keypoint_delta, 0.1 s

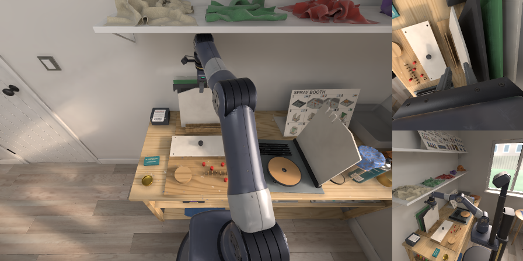R 27 443 683, -1 99 14, -2 -14 99, 31. Base. Head 0 49. Camera 786, 0 75 66, 100 0 0

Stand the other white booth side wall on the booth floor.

R499511527500501501500500501 B500500500
